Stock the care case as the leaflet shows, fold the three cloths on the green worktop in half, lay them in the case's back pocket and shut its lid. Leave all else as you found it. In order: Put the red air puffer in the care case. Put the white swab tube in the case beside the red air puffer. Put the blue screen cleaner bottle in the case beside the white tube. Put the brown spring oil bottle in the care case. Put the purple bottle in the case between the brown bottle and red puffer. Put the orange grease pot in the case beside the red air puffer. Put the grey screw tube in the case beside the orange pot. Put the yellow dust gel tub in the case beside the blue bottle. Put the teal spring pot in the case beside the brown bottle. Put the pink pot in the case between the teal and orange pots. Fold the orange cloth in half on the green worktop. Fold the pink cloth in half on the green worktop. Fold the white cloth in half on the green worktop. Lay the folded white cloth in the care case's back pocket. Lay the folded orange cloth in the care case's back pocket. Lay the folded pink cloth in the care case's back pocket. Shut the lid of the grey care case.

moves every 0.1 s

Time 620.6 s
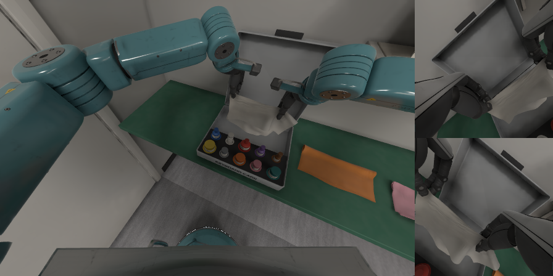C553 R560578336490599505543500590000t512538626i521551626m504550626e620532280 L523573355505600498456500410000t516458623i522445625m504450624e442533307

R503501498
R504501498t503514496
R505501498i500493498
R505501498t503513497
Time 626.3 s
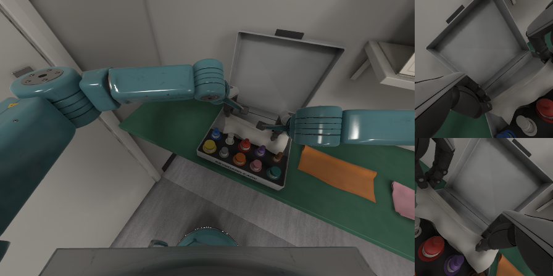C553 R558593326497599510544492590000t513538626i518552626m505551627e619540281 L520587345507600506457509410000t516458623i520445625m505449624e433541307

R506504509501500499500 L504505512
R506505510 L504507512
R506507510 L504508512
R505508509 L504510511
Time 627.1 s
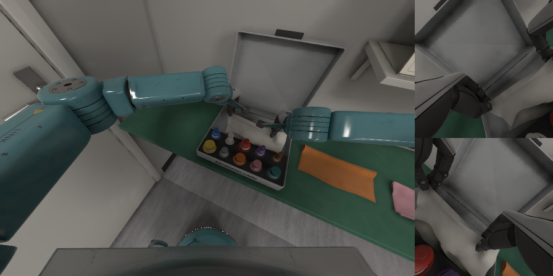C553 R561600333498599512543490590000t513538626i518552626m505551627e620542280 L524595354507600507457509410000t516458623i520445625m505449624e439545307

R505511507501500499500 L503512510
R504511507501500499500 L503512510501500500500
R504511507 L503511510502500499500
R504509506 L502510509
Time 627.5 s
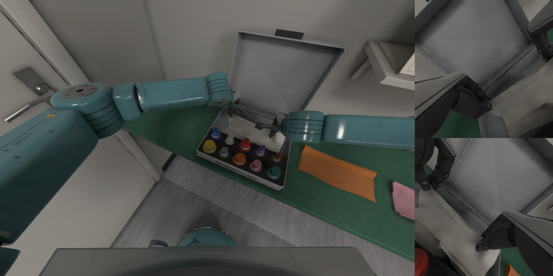C553 R563604336499599513543489589000t513538626i518552626m505551627e619544280 L525599358508599508457511410000t516458623i520445625m505449624e442548306

R504508506501500499500 L502510508
R503506505 L502508507
R503505503 L501506506
R502504502 L500504504e503498500
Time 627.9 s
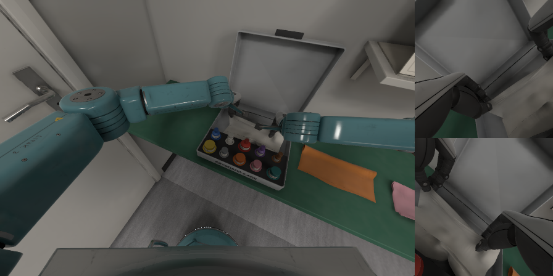C553 R564606338500599514543488589000t513538626i518552626m505551627e619545281 L527603360508599508457511410000t516458623i520445625m505449624e444550306

R501503501 L500503503
R501502501
hold
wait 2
L499501502
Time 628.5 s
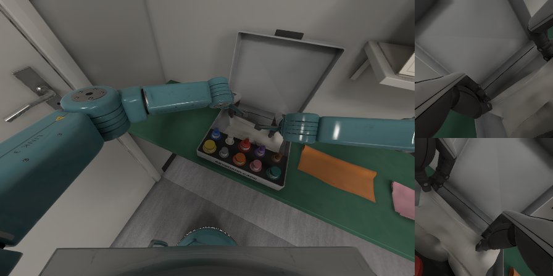C553 R564607339500599514543488589000t513538626i518552626m505551627e619545281 L527603360508599509457511410000t516458623i520445625m505449624e445550306

R502501501501501500500 L499502503501499500500
R503502503 L500504505
R504503505 L501505506
R504504507 L502507508501500500500
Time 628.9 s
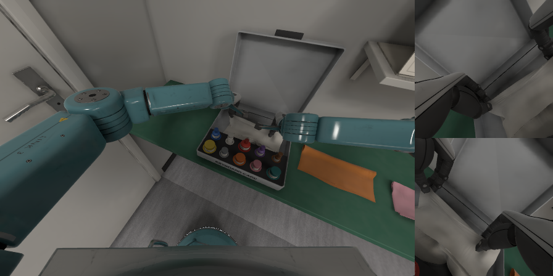C553 R565608340500599515544487589000t513538626i518552626m505551627e619546281 L527605362508599509458512410000t516459623i520445625m505449624e446551306

R505505508501500500500 L502508510
R505506508 L502509510501500500500
R506506508 L503509509502500500500
R505506508 L502509509
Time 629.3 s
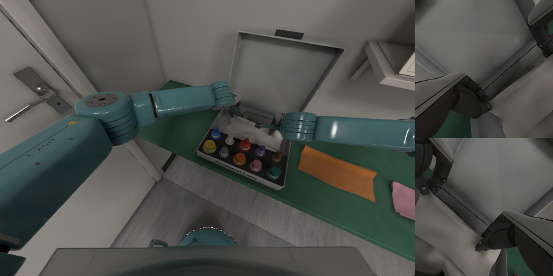C553 R566610344499599516544486589000t513538626i518552626m505551627e618547281 L529608366509599511457514411000t516459623i520445625m505449624e450553305

R504506507e499499502 L502509508
R504506505e498499502 L501509507
R503505504501500500500 L501508506
R503505503 L500506505
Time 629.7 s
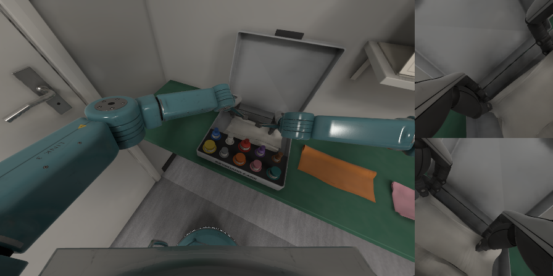C553 R567612346500599516544486589000t513538626i518552626m505551627e618547282 L530612368509599511457514411000t516459623i520445625m505449624e453555304

R502504503 L499505504
R502503502 L499504503
L499503502
hold
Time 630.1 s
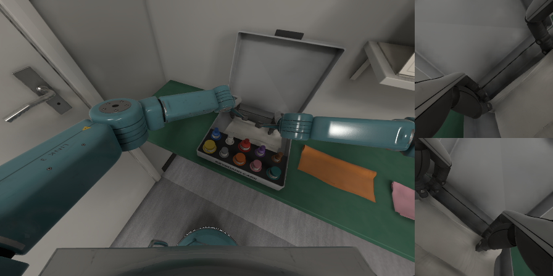C553 R568613347499599516544486589000t513538626i518552626m505551627e618547282 L531613369509599511457514411000t517459623i520445625m505449624e455556303

hold
L498500501500499500500
hold
hold
L498499501
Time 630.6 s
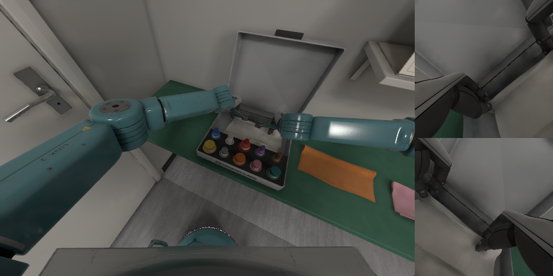C553 R568613347499599516544486589000t513538626i518552626m505551627e618547282 L531613369509599511458514410000t517459623i520445625m505449624e455556303

R500499499 L498497501
R500497498499500500500 L498495500
R499495497 L497493498
R499493496 L496490497500500501500
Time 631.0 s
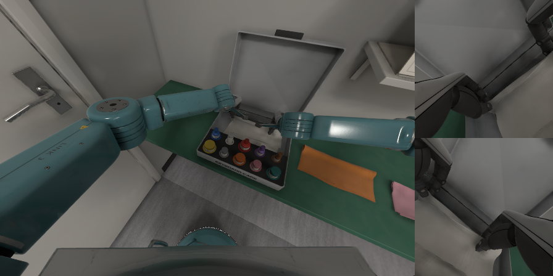C553 R567612346499599516544486589000t513538626i518552626m505551627e618547282 L530611368509599511458514410000t517459623i520445625m505449624e453555304

R498492495499500500500 L496488496499500501500
R497491494 L496487495
R497491493499500500500 L496486495
R497490492498500500500 L495486494499500501500
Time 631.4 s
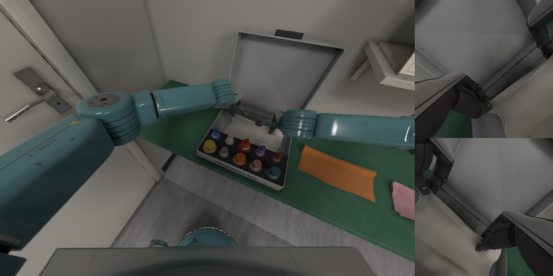C553 R566609344499599515544487589000t513538626i518552626m505551627e618545281 L529606366509599511458513410000t516459623i520445625m505449624e450552305

R496490492 L495487493
R496491492499500500500 L495487493499500501500e491489503
R496492491498500501500 L495487492
R496492490 L494488491499500501500
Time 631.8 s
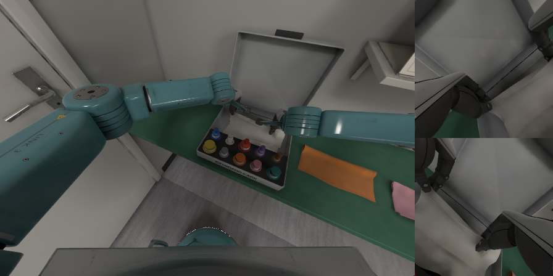C553 R564604340499599512544490589000t513538626i518552626m505551627e619544281 L527601362508599509457512410000t516459623i520445625m505449624e446549306

R496493490 L494489491498500501500
R496494490499500500500 L494490490
R495495489 L494490490499500501500
R495496490499500501500 L493491490499500501500
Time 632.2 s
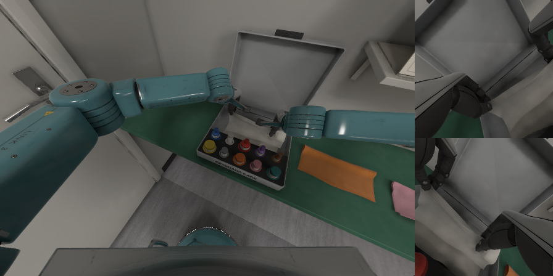C553 R562602336498599511544491589000t513538626i518552626m505551627e619543281 L525596358507599507457510410000t516459623i520445625m505449624e442546307

R496497491 L493492490
R497498491499500500500 L493494490499500500500
R497499492 L494496490499500501500
R497499493499499500500 L494497492
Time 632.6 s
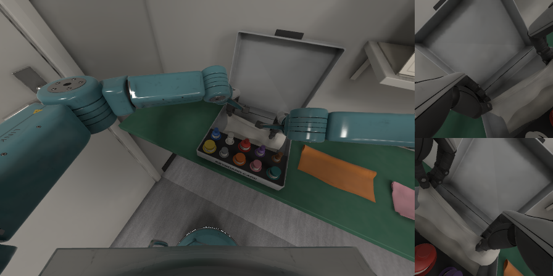C553 R560601332497599510544492589000t513538626i518552626m505551627e619543281 L523594353506600506457508410000t516459623i520445625m505449624e439545307

R497499494 L495497493
R498500495499500500500 L496497495
R499500496 L496498496499500500500
R499500497 L497499498
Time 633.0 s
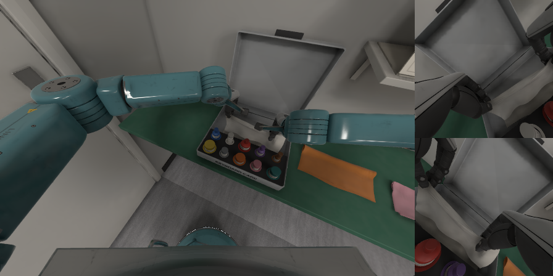C553 R559600330497600509544493590000t513538626i518552626m505551627e619543281 L521593350506600505457507410000t516459623i520445625m505449624e436545307

L498499499
L498499500
hold
hold
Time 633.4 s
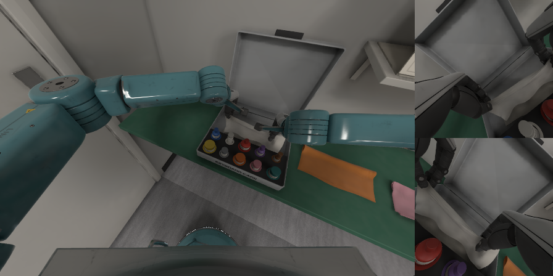C553 R559600330497600509544493590000t513538626i518552626m505551627e619543281 L521593349506600505457507410000t516459623i520445625m505449624e436545307

hold
hold
hold
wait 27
L499500502
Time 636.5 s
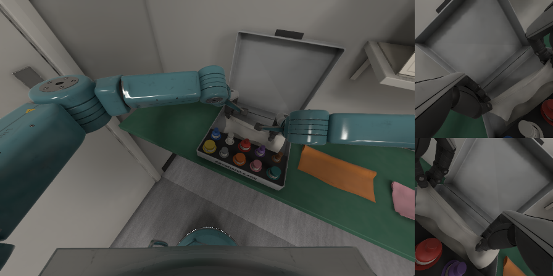C553 R559600330497600509544493590000t513538626i518552626m505551627e619543281 L521593349506600505457507410000t516459623i520445625m505449624e436545307

R501502500 L500501502
R501503501 L501503503
R501504501 L501505505500499500500
R501505501 L501506506
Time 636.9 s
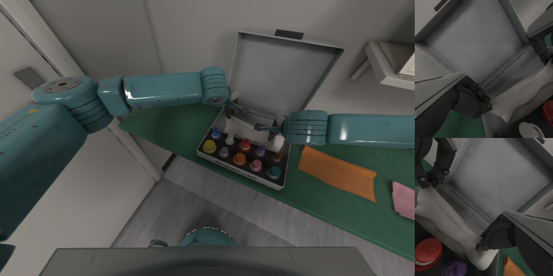C553 R559601330497600509544493590000t513538626i518552626m505551627e619543281 L522594350506600505457507410000t516459623i520445625m505449624e437545307

R501506502 L502507507
R502507504 L503507508
R503507505 L504508510501500500500e507501500
R503507506 L504509510502500500500
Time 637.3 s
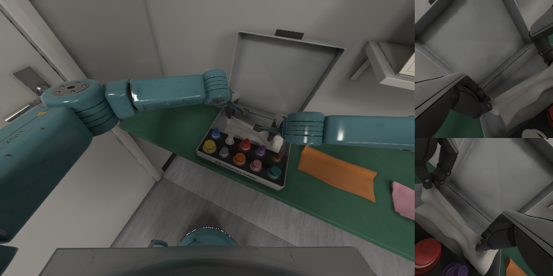C553 R560603332497600509544493590000t513538626i518552626m505551627e619544281 L523597354506600505457507410000t516459623i520445625m505449624e440547307

R504507507 L504509511
R504507507 L504509511
R504507507501500500500 L504509510501499499500
R504507508 L503510509
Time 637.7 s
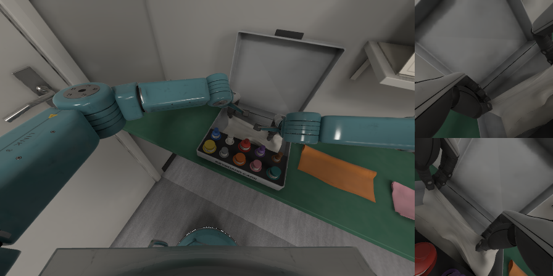C553 R561606335497599510544493590000t513538626i518552626m505551627e618545281 L525601358507600506458509410000t516459623i520445625m505449624e443549306

R504507507 L503510509501500500500
R504508507 L503510510
R504508506 L504511509501500500500
R503508505 L503512508
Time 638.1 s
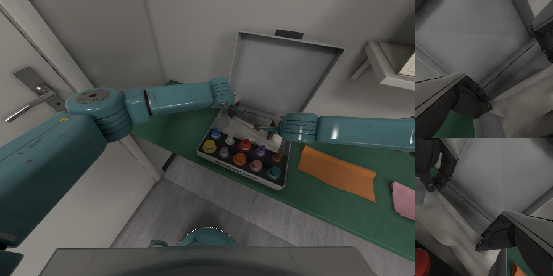C553 R563609338497599510544492590000t513538626i518552626m505551627e618546281 L527606361507599507458509410000t516459623i520445625m505449624e447551306

R502508505 L502511508
R502507504 L502510507
R503506503499500500500 L502510506
R502505502 L501509505
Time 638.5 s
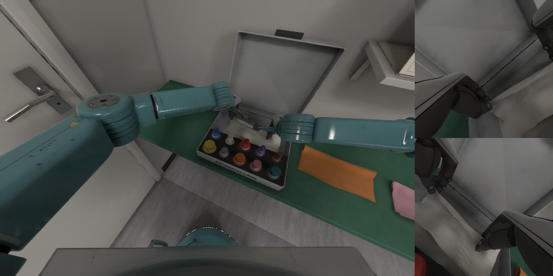C553 R563612339497599510544493590000t513538626i518552626m505551627e618547281 L528610364507599507458510410000t516459623i520445625m505449624e450554305

R501505502 L501508505
R501504502 L500506505
R502503502 L500505504
R501502501 L500503503
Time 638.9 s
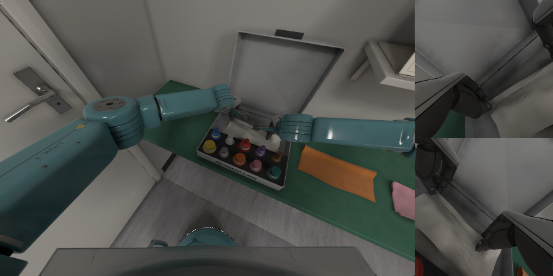C553 R564613340497600509544493590000t513538626i518552626m505551627e618547282 L529613366507599507458510410000t516459623i520445625m505449624e452555304

R501502500 L500502502
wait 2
L498501501
hold
Rt504526491 Lt500486495
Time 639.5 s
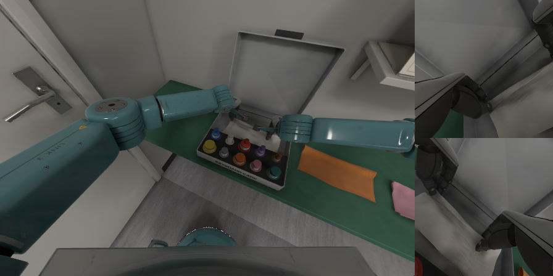C553 R564614340497600509544493590000t513538626i518552626m505551627e618548282 L529613366507599508458510410000t516459623i520445625m505449624e453555304

Rt504517495i503491497m500498497 Lt500492497i500506497m499499500
Rt503499498i503505499m499510499 Lt499503500i500497499m499492501
Rt502489498i502516500m500515499 Lt499511501i501491500m500487501
Rt501484498i500518500m500514499 Lt499513501i500491500m500488501
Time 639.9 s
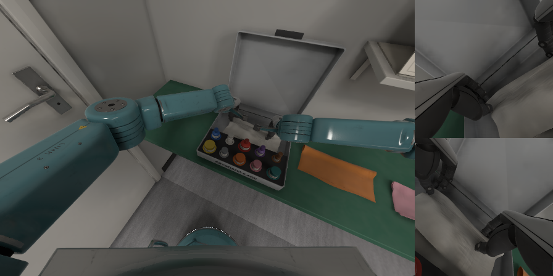C553 R564614340497600509544493590013t515534625i521561626m504562625e618548282 L529613366507599508458510410010t516464624i521440625m504440625e453555304

Rt500486499i500515500m500511500 Lt499510501m500493501
Rt500493499i500505499m500505500 Lt500504500i500498500m500498500
Rt500499500 Lt500501500
Ri500499500
hold
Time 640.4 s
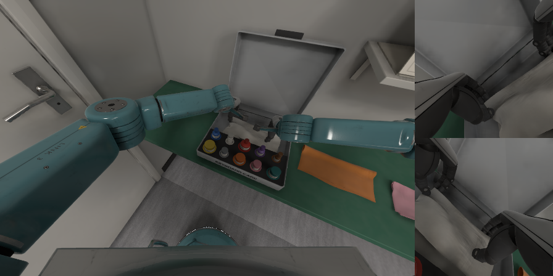C553 R564614340497600509544493590030t515524624i521569625m504569625e618548281 L529613366507599508458510410020t515471624i521436625m504436625e453555304

hold
R500500501
R501499503
R502499505501500500500 L500500500501500499500
R504498506502500500500e499496501
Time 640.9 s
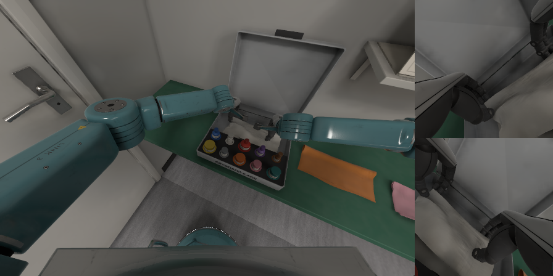C553 R565614342497599510544492590030t515524624i521569625m504569625e618547282 L529613366508599508458511410020t515471624i521436625m504436625e452555304

R505498507502500499500 L500499501501500500500
R505498507502500499500 L500498501502500499500
R503499506502500499500 L500499501
R503499505 L500500501501501499500
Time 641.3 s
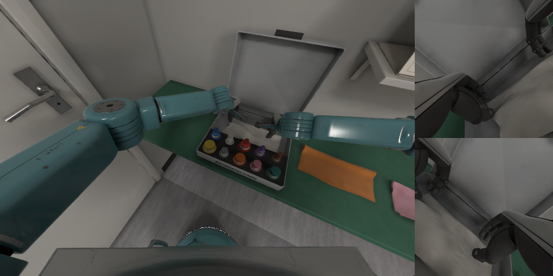C553 R566613345498599513544489589030t515524624i521569625m504569625e618546282 L529613367509599510458513410020t515471624i521436625m504436625e451556304

R502499504501500500500 L500499501
L499499501501500500500
hold
R500500500
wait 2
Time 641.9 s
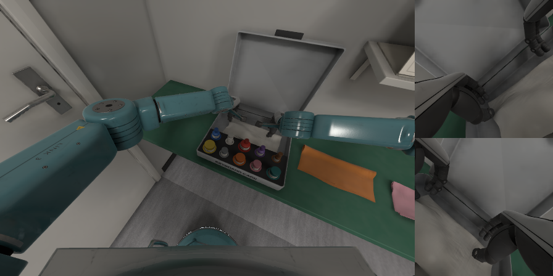C553 R567613346498599514544489589030t515524624i521569625m504569625e618546282 L529613367509599511458514411020t515471624i521436625m504436625e451556304

R500499500 L500498499
R500497500 L500496499
R500494499 L500492498
R500492499 L500489497499500500500e496491503
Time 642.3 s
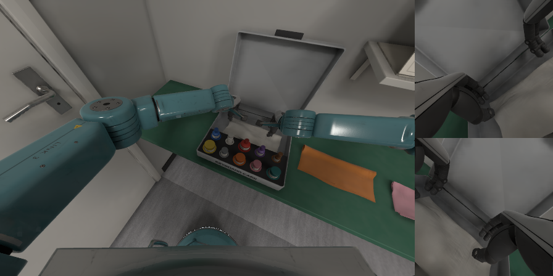C553 R567611345498599514544489589030t515524624i521569625m504569625e618546281 L529610366509599511458514411020t515471624i521436625m504436625e450555304

R501489499 L498485495498499501500e495488504
R501487498499500499500 L497483493498499501500e494488503
R500484496498498499500 L495481490498497502500
R500481496497497499500 L492479487497495503500
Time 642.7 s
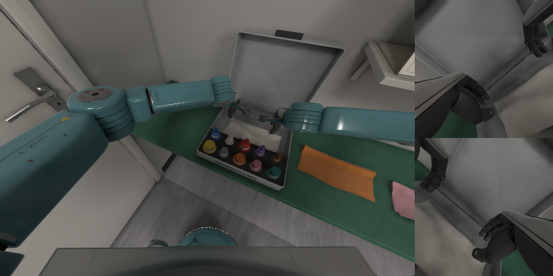C553 R567605344499599512542490590030t515524624i521569625m504569625e619543281 L527603363506599509461511409020t515471624i521436625m504436625e448550306

R500480495496495498500 L490480484496494503500
R499478494495493497500 L490480482497492503500
R499477494496490498500 L490482480497490502500
R498478494496487499500 L491483478497489502500
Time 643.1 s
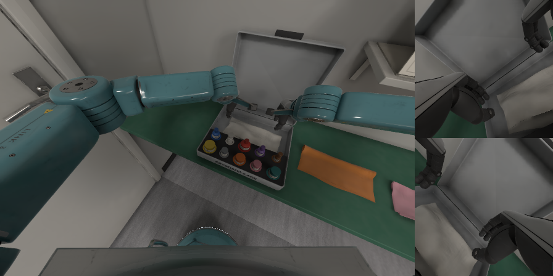C553 R567595342501600506530494595030t515525624i521569625m504569625e621538279 L522594354503600505472505404020t515471624i521436625m504436625e444545307

R498481495497486499500 L490485477498489501500
R497483496498486500500 L490486477498488501500e496489502
R496485497498486500500 L490487477498487501500
R497487497498487500500 L491488477498488501500
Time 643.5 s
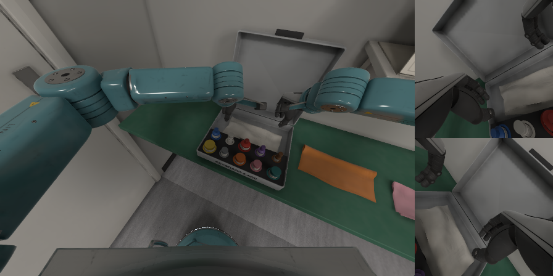C553 R565588340501600503509497600030t515525624i521569625m504569625e624535274 L518588344501600503490503401020t515471624i521436625m504436625e442541307

R498489498498490500500 L492489480498489500500
R498490498499491501500 L493490483498490500500
R498492499499493501500 L495492486498492501500
R499494498499494500500 L497494489499494501500
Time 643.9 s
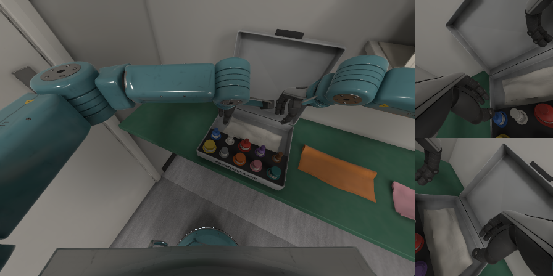C553 R564584339500600501497499600030t515525624i521569625m504569625e626533272 L515584337500600501504501400020t515471624i521436625m504436625e442539307

R499496499499496500500 L497496493
R499498499500498500500 L498498495499498500500
R500499500500499500500
L500500499
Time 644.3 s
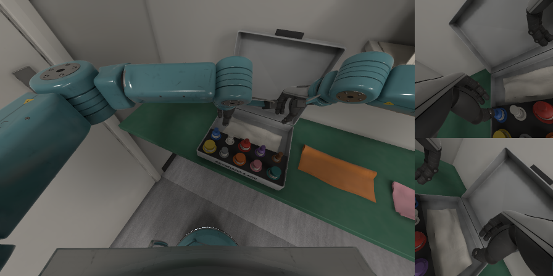C553 R564583338500600500494500600030t515525624i521569625m504569625e626533271 L514583335501600500506500400020t515471624i521436625m504436625e442539307

hold
hold
B497500495
B491500482
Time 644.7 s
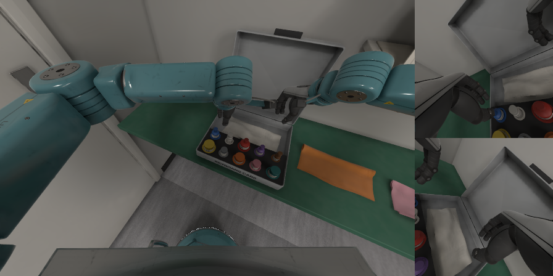C553 R564583338500600500494500600030t515525624i521569625m504569625e626532272 L514583335501600500506500400020t515471624i521436625m504436625e442539307

B484500468
B481501463
B485501472
B494500487
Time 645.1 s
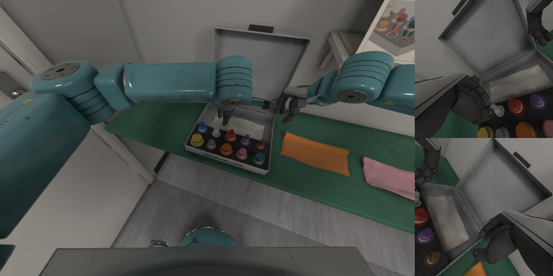C553 R564583339500600501494499600030t515525624i521569625m504569625e626533273 L514583335500600500506500400020t515471624i521436625m504436625e442539308

B501498488
B504495476
B505491460
B505488447
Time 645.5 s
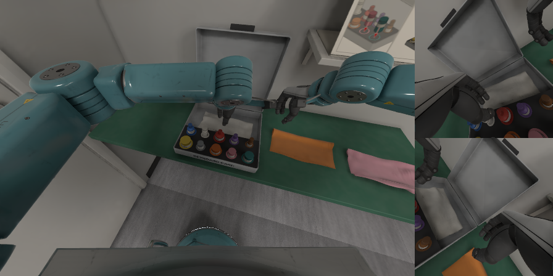C553 R565583338500600500494500600030t515525624i521569625m504569625e624533274 L514583335501600500506500400020t515471624i521436625m504436625e440539306

B506487438
B506487434
B506487433
B505487437
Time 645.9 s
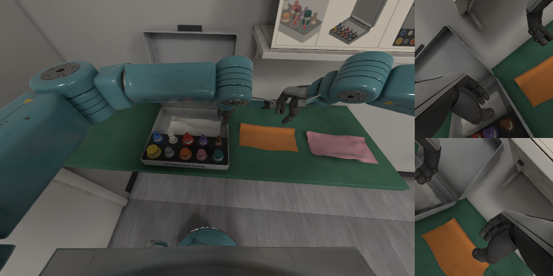C553 R564583338500600500494500600030t515525624i521569625m504569625e624533274 L514583335500600500506500400020t515471624i521436625m504436625e439539305

B505488445
B504491456
B503494470
B501497486
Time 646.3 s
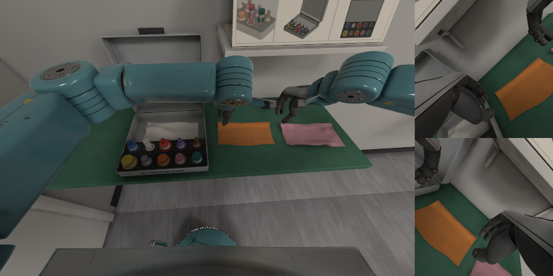C553 R564583338500600500494500600030t515525624i521569625m504569625e626533272 L514583335500600500506500400020t515471624i521436625m504436625e441539307

hold
hold
hold
hold
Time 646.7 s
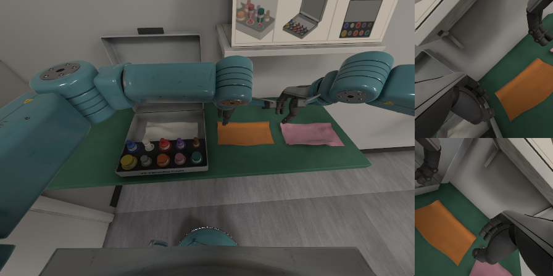C553 R564583338500600500494500600030t515525624i521569625m504569625e626533271 L514583335500600500506500400020t515471624i521436625m504436625e442539307

R500502502 L500501502t500501500i500498500m500498500
R500503504 L500503505t500505500i500495500m500495500
R501506508 L501506509
R501509512500501500500 L502509513500501500500
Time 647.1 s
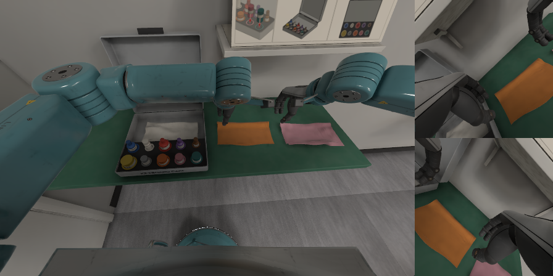C553 R565585341500600500494500600030t515525624i521569625m504569625e626533272 L515585338500600500506500400029t515475624i521431625m504431625e442540307

R502513516 L501512517
R502515519499501500500 L501514520500501500500
R502516521499501500500 L502515522499501500500
R502516521500502500500 L502515523500501500500
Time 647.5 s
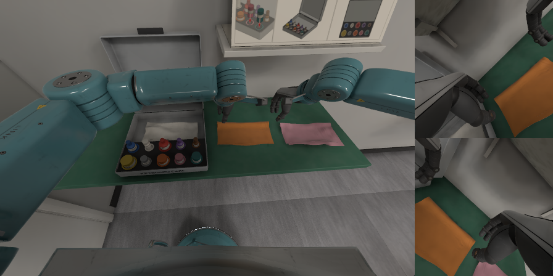C553 R565591349500600499496501600030t515525624i521569625m504569625e623535277 L515591347500600499504499400030t515476624i521431625m504431625e444542307

R502516521500502500500 L502516523500501500500
R501516520 L502516522500502500500
R501517517500501500500 L501516520
R501518515 L501517517
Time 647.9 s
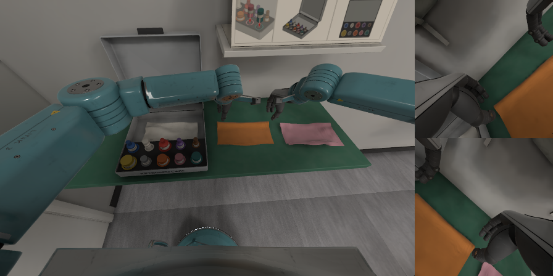C553 R566599357500600498498502600030t515525624i521569625m504569625e619538282 L516598356499600498503498400030t515476624i521431625m504431625e447546306

R501518512 L501517514e506505499
R501518509 L501517511500501499500
R500517506 L500517508
R500516504 L500517505
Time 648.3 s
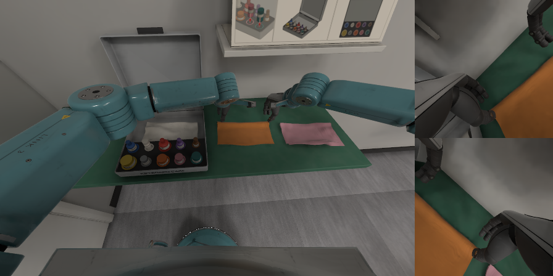C553 R566606361500600498498502600030t515525624i521569625m504569625e616541284 L516605360500600498502498400030t515476624i521431625m504431625e449549306

R500515503 L500516503
R501514502 L501515502
R500512501 L500514501
R500511501 L500512501
